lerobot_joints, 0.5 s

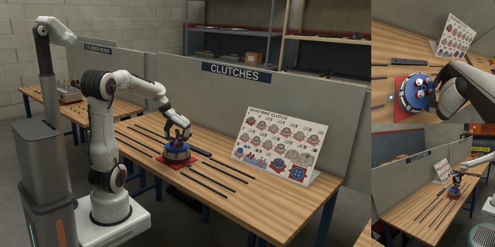R joints -25 -7 120 -51 67 59, 507 118 119, -10 5 -99, 80 -59 -11, 6, tips 24 47 154, 25 86 157, 9 61 104, -14 57 93, -30 56 84. Torso joints 389. Base. Camera -380 -932 755, 62 69 -36, 75 -66 2
{"j1.pos": -25.2, "j2.pos": -7.0, "j3.pos": 119.6, "j4.pos": -51.3, "j5.pos": 67.1, "j6.pos": 58.9, "grip.pos": 4, "thumb_x.pos": 24.4, "thumb_y.pos": 46.8, "thumb_z.pos": 154.2, "index_x.pos": 25.2, "index_y.pos": 86.4, "index_z.pos": 156.9, "middle_x.pos": 9.0, "middle_y.pos": 61.5, "middle_z.pos": 104.5, "ring_x.pos": -14.0, "ring_y.pos": 57.2, "ring_z.pos": 92.7, "little_x.pos": -30.5, "little_y.pos": 55.7, "little_z.pos": 83.8, "t1.pos": 388.7, "forward.pos": 0.0, "left.pos": 0.0, "turn_left.pos": 0.0}

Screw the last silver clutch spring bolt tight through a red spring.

{"j1.pos": -21.0, "j2.pos": -16.2, "j3.pos": 130.6, "j4.pos": -43.0, "j5.pos": 41.1, "j6.pos": 40.3, "grip.pos": 0, "thumb_x.pos": 24.9, "thumb_y.pos": 51.2, "thumb_z.pos": 153.3, "index_x.pos": 26.0, "index_y.pos": 78.7, "index_z.pos": 154.8, "middle_x.pos": 9.1, "middle_y.pos": 61.9, "middle_z.pos": 104.7, "ring_x.pos": -14.1, "ring_y.pos": 56.9, "ring_z.pos": 92.8, "little_x.pos": -29.8, "little_y.pos": 55.2, "little_z.pos": 83.6, "t1.pos": 388.6, "forward.pos": 0.0, "left.pos": 0.0, "turn_left.pos": 0.0}
